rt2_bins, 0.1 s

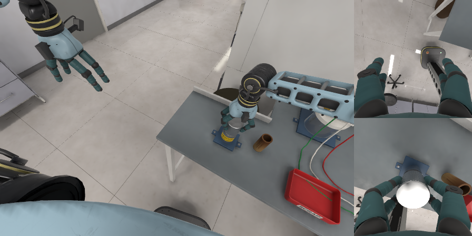R 494 -92 116, 0 0 -100, 15 -99 0, 41, tips 19 -28 130, 19 29 131, -19 29 131, -19 -29 131. L 378 390 316, 0 0 -100, 0 -100 0, 112, tips 19 66 131, 19 -66 131, -19 -66 131, -19 66 131. Base. Camera 123 23 616, 55 17 -82, 29 -96 0

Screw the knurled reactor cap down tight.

0 128 128 128 128 128 128 203 128 133 123 128 123 119 128 122 118 128 133 119 128 128 128 128 128 128 0 128 128 128 128 128 128 128 128 128 128 128 128 128 128 128
